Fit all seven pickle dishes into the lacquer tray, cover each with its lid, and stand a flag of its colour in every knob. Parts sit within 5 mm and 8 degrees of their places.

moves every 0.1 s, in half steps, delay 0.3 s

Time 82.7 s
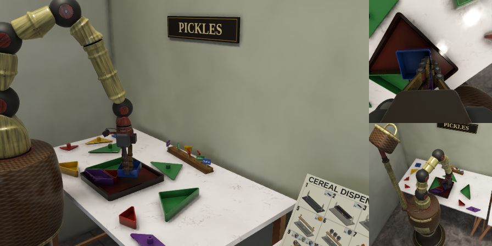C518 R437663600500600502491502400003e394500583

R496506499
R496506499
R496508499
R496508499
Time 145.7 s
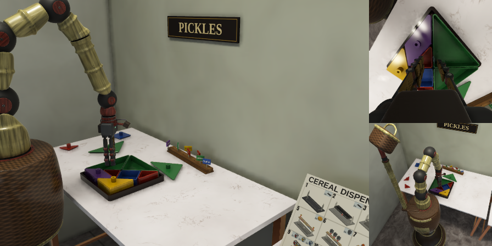C518 R416660626499600498508502600039e381497596

R472496611
R473496613
R473498613
R473498613
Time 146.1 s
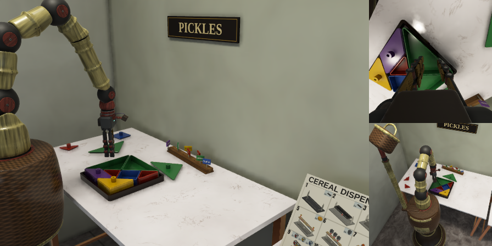C518 R410660650500600498507502600039e377500609

R474496611
R474496611
R474496611
R474498611
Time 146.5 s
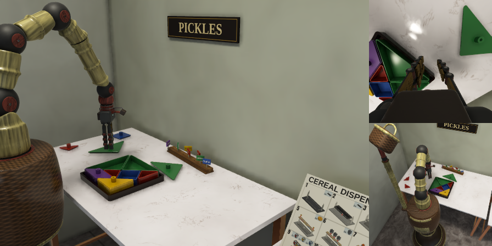C518 R405660674500600498507502600039e373505621

R477498606
R479498597
R481506582504498501500
R484516562
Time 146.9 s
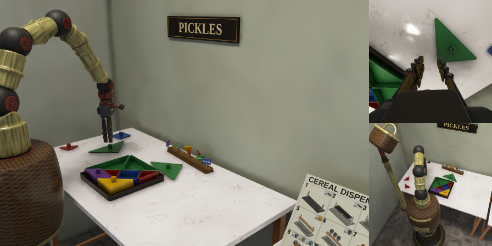C518 R399660700500600498507502600039e369514636

R490526540
R496528522
R498522509
R501510502
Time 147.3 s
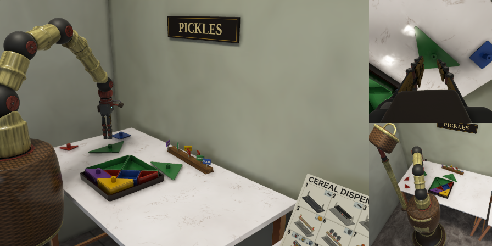C518 R395664715500600499506501600039e367522644

hold
hold
hold
hold
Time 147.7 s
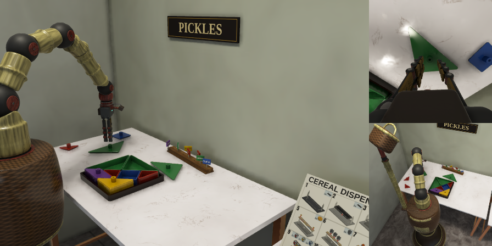C518 R395668717500600500506500600039e367525646

hold
hold
R501496496
R502496493
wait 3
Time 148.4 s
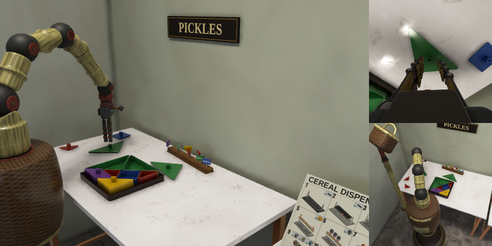C518 R395668717500600500506500600039e367525646

R501506496
R500518494
R500530494
R501534498500500500489
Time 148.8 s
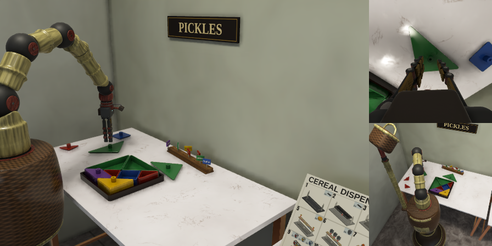C518 R395668716500600500506500600039e368525645

R501528498
R499520496
R499512498
R499510496
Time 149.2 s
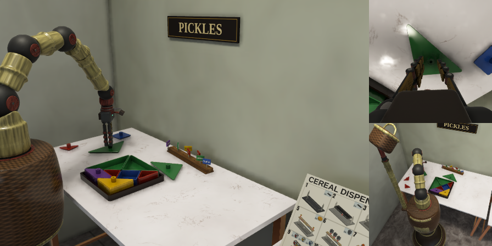C518 R396675716500600500506500600039e368529647

R501506496
hold
hold
R499496498500500500472
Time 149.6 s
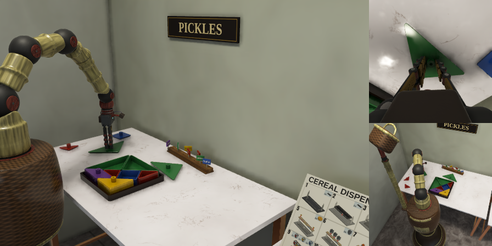C518 R395678716500600500506500600028e369532648

R499496498
hold
hold
hold
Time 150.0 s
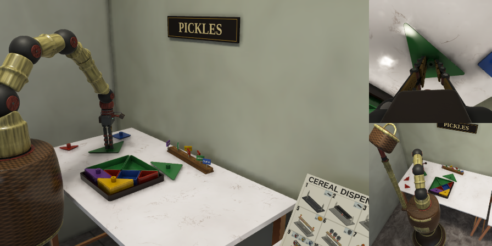C518 R396678716500600500506500600022e369532649

hold
hold
hold
R502488493500508500500
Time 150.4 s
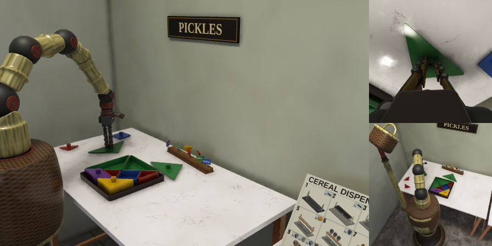C518 R396678716500600500506500600021e369532649

R507478488502516499500
R516452473502526499500
R525430456500534500500
R537416438500538500500
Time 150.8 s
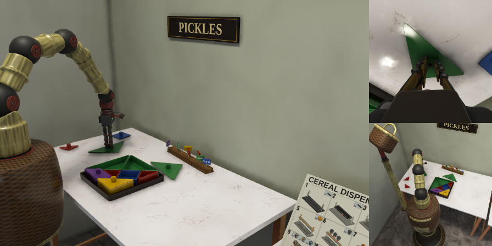C518 R396678715500600500510500599021e369532648

R546424425498540501500
R550444418499540502500
R552466416499540502500
R552484416498540501500
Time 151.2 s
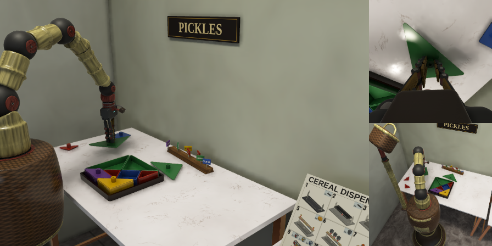C518 R401664705501600501534499594021e370520640

R550492416498540499500
R550496416499540498500
R551496414500540500500
R551494414500540500500
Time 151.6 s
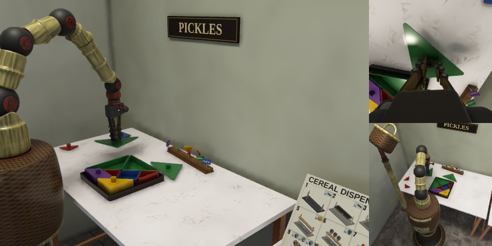C518 R412659688500600501560500580021e375511629

R551496414498540501500
R550496416498540501500
R550496416498540501500
R550496418499540498500
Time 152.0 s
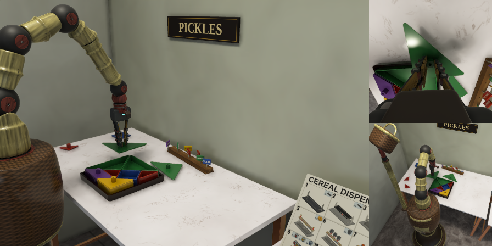C518 R422659670500600501581499559021e381507620

R548496417499540498500
R544496424499540498500
R538496434498540501500
R531498446498540501500
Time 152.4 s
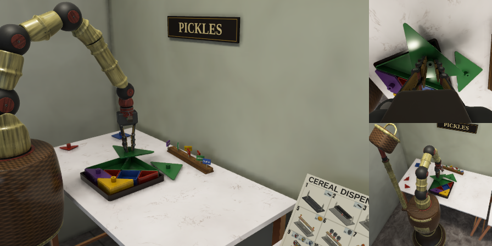C518 R434659651500600501596500529021e388505608

R524498458498540501500
R514504474499534498500
R506510484499528498500
R502514491500518500500
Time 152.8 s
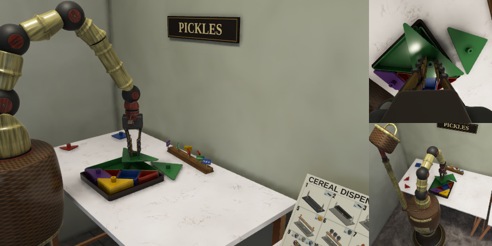C518 R441659640500600501600500504021e391505603

R501510496500508500500
R499504498
hold
hold
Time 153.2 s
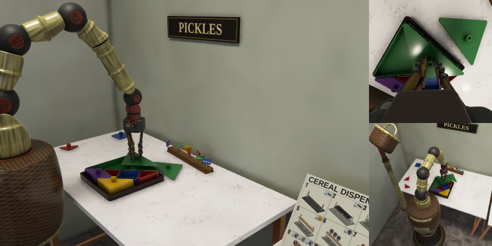C518 R443662637500600501599500486021e394506602

hold
hold
R496496501
R494496502
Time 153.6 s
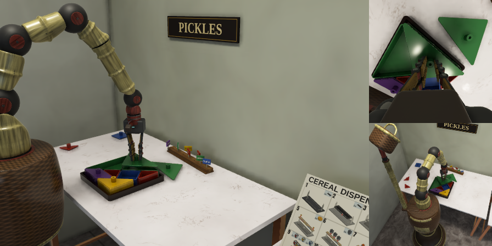C518 R443662636500600500599500486021e394507602

hold
hold
hold
R500496500
R501500502
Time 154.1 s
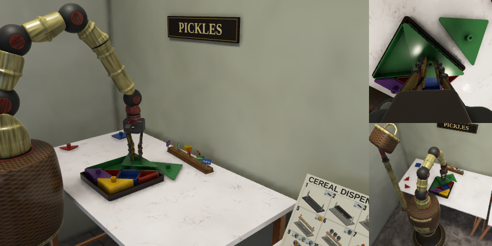C518 R442663637500600500599500486021e394507603

R501504502
R501506502
R500506500500498500500
R498508499
R498508499
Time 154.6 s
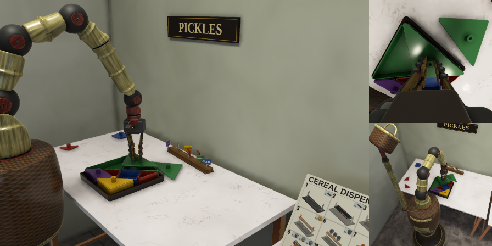C518 R443664637500600500599500486021e395508603

R498506499
R498504501
R498502499
R498500499500500500516
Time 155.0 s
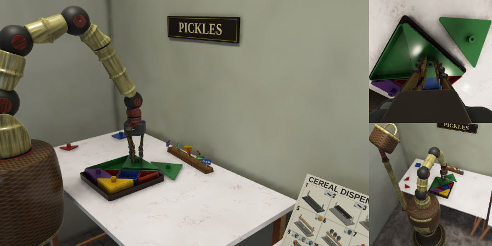C518 R443666637500600500599500487021e396509604

R498498499
hold
hold
hold
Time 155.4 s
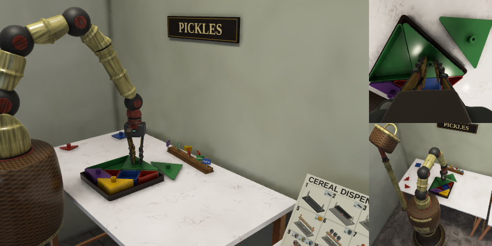C518 R443667637500600500599500487021e396510604

hold
hold
hold
hold
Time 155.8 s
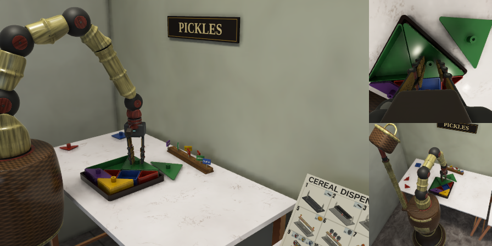C518 R443667637500600500599500487037e396510604

hold
R498488499
R498476499
R498466499
R496462499
R492474502
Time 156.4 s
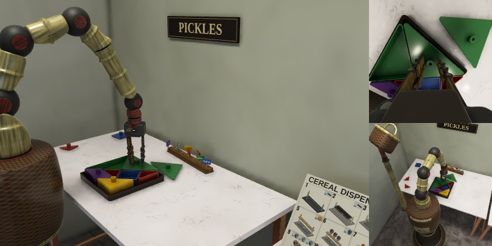C518 R443666637500600500599500487037e396510604

R481488507
R457496518
R431496529500500500503
R407496538500498500500
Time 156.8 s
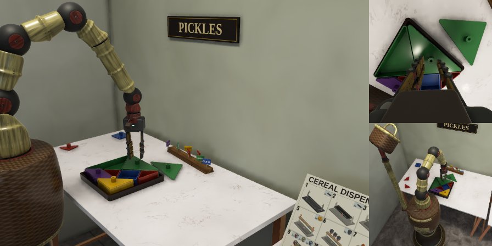C518 R442661638500600500599500487037e393506602

R393496541
R387496543500496500500
R390496544
R390498544501494502500
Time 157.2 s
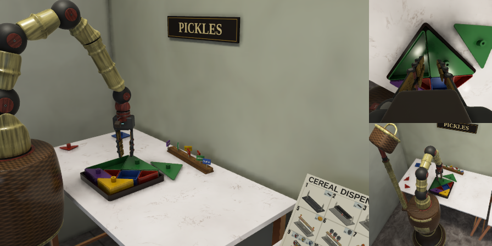C518 R427661644500600500599500487037e386503606

R392498544501494502500
R392498544502494501500
R392498544502492501500
R389498542501492504500
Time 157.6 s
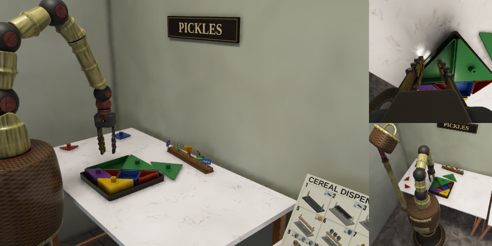C518 R404661654501600500600499491040e374501612

R389498542501494504500
R392496544501494502500
R392496544501494502500
R392498544501494504500
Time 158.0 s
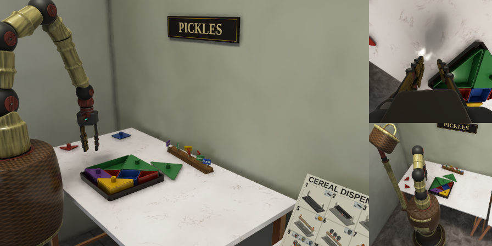C518 R381661664501600500600499496040e361500618

R392498544501494504500
R392498544
R392496544502496501500
R397498540
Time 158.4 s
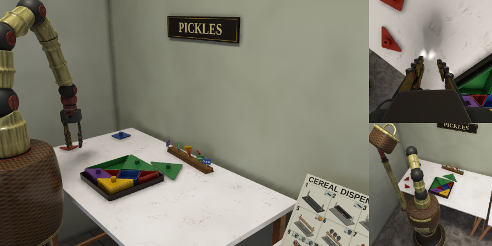C518 R355661675501600499600499500040e345501624

R403498539501498504500
R418506533
R433514528501498502500
R455524518
